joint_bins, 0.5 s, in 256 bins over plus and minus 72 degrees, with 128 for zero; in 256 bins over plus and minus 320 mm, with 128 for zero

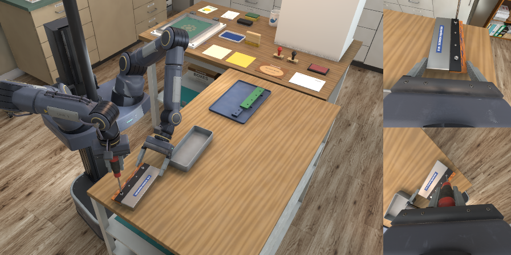R joints 27 41 55 75 -51 90 -121, 535 -236 179, 0 -1 -100, -50 -86 0, 29. L joints -9 53 5 104 89 24 33, 504 -82 24, 25 -78 -58, -95 -31 0, 96. Torso joints 507. Camera 1221 -571 996, -53 53 -66, 71 71 1

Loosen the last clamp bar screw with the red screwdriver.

127 127 127 126 129 130 147 0 128 128 128 128 128 128 127 203 128
